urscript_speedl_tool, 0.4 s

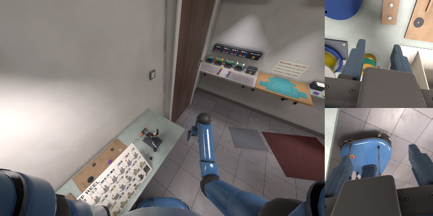R 235 728 392, 0 100 0, 100 0 -2, 94. L -571 807 18, 0 100 1, 62 -1 79, 44. Base. Camera 962, 0 72 69, 100 0 0

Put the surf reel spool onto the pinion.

speedl(in_tool([0.000, 0.000, 0.000, 0.00, 0.00, 0.00]), a=5) # right
rq_move(0) # right
speedl(in_tool([-0.109, -0.050, 0.085, -0.02, 0.00, -0.06]), a=5) # left
rq_move(135) # left
set_base([0.000, 0.000, 0.000])
